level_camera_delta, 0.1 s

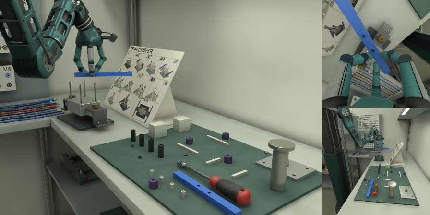R -248 165 1108, 1 100 0, -71 0 -71, 22, tips 0 -18 150, 18 10 151, -17 10 151. Base. Camera 361, 0 26 97, 100 0 0

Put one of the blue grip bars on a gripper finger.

R455504536501486501485t501506497i488486491m506502498
